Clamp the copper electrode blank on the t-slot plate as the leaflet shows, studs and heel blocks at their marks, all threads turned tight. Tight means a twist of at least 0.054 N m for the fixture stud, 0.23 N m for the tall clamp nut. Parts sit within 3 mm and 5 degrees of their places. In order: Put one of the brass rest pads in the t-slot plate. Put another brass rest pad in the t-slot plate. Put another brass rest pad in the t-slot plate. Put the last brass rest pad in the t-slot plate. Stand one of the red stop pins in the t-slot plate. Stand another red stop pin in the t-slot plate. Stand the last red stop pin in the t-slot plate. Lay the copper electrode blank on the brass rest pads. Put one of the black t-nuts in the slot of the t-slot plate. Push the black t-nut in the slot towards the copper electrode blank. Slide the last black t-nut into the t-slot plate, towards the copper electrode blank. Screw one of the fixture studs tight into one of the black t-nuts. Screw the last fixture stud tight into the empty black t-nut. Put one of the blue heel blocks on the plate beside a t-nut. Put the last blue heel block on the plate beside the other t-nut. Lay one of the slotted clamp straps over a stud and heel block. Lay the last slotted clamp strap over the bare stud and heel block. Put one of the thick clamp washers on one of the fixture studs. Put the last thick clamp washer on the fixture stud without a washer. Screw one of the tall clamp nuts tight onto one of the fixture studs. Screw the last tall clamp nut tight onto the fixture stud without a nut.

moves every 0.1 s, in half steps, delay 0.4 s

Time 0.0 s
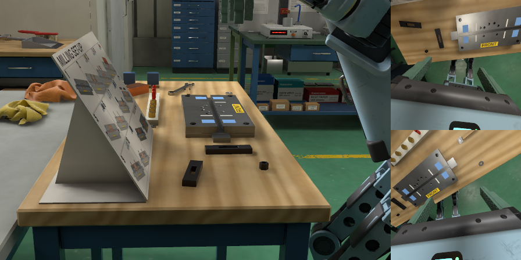C517 R529526627500600500528500596110e587483676 L531521533501600500528500596110e520479458

hold
B501498504
B503494515
B506487530
B510481544
B513476555
B515473564
B516471569
B517470571
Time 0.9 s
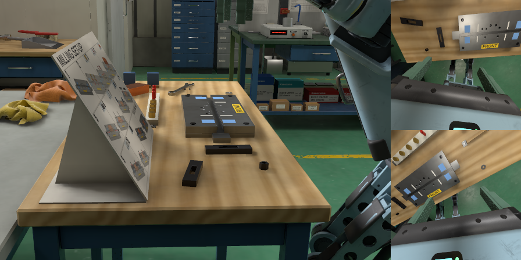C517 R523526625500600501521499598110e581483678 L532521531501600500522499597110e523479456

B516471570
B515472566
B513476558
B511480547
B508486534
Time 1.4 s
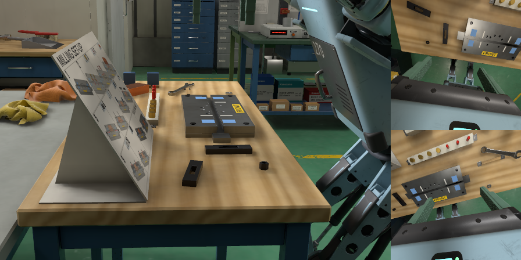C517 R501526615500600501496499600110e545483680 L532521527501600500497500600110e543479451

B504492520
hold
hold
hold
hold
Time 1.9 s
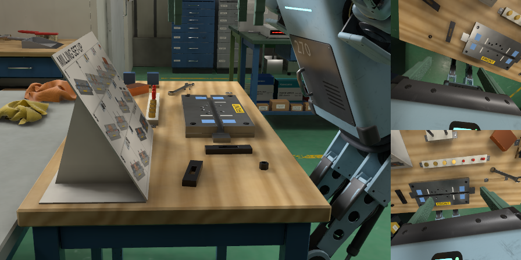C517 R487527604500600500478500598110e516483675 L534521523501600500479500598110e559479451

hold
R497510497500502500460 L503504493500500500460
R494522489500504500460 L509510478500500500460
R488542478500504500460 L515522459500500500460
R482562466500506500460 L521532439500500500460
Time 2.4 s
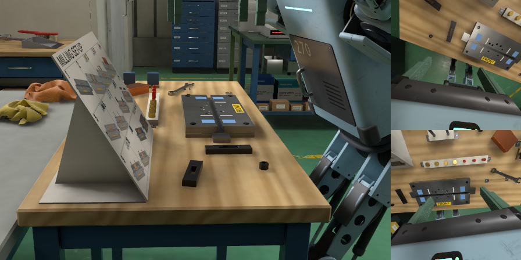C517 R487526603500600501478499598110e514483675 L534521522501600501479500598110e560479451

R475584457500508500460 L527542420500500500463
R469598450500508500469e466532451 L533548405
R468606448502508501500e466534447 L538552399e603560441
R468606446501508503500e467542443 L539554397e614558450
R470604448499508502500e472546447 L539554397
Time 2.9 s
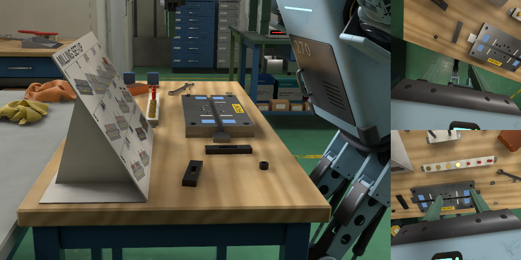C517 R484538598500600500482500598057e511487671 L538526512501600501479499598060e567484444

R470604453500506500500e476548444 L538556399
R475588461499506502500 L537556401498500499500
R482570471 L533556405
R491550485 L529554419
R495530496500502500500 L524546438
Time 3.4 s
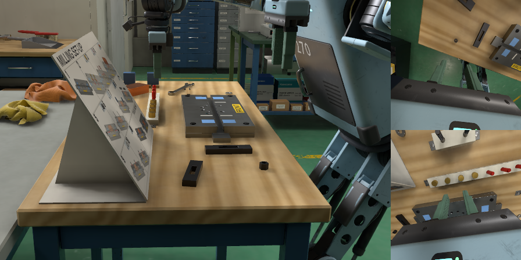C517 R475566584501600501490499599033e502498657 L548541484501600501479499598044e596501429

R498514499 L514534460
L507522479
L501510492
hold
hold
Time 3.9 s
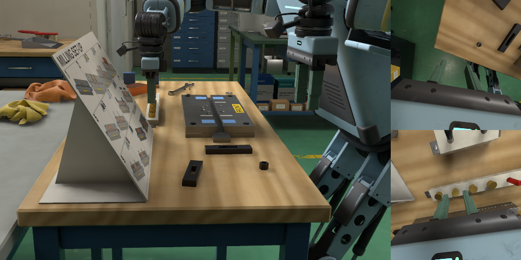C517 R472581578500600501493499600033e499507648 L556555463501600501479500598044e623512428

R502506501
R503514499 L500500500
R503526499
R503534499
R502530501
R500518500
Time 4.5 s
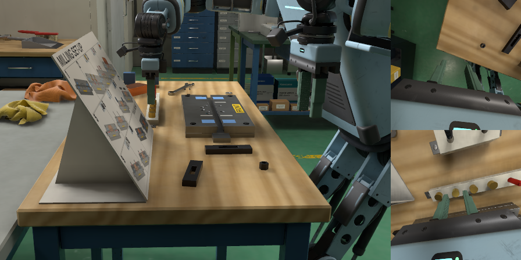C517 R472582578500600501493499600033e499507648 L556557461501600500479500598044e626513429

R500508500
R500504500499500502467
hold
hold
hold
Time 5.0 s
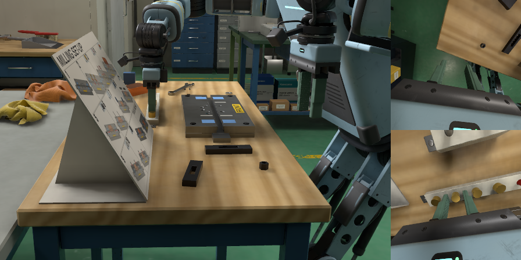C517 R473588578500600501493499600033e499511647 L556557461501600500479500598044e626513429

R500498500
R500490500
R500480500
R500472500
R504468500
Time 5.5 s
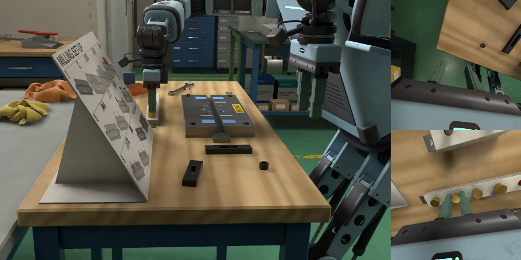C517 R473589578500600500493499600018e499511647 L556557461501600500479500598044e626513429

R519470497
R535476493
R559482488501500498500
R580482484e502476501
R599484481
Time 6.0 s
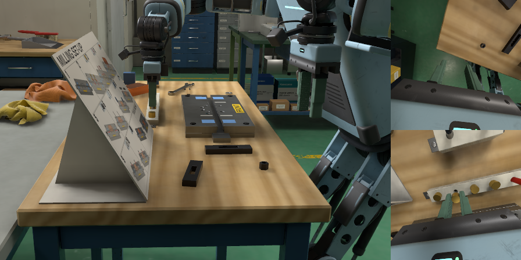C517 R474582578499600500493500600018e499508648 L556557461501600500479500598044e626513429

R608488480
R601494481
R587500484
R564506488
R540512493
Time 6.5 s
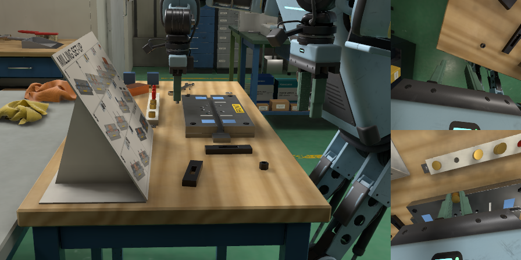C517 R494578574499600501493499600018e499503649 L556557461501600500479500598044e626513429

R521516496
R507518499
Re500500496
R500504500
hold
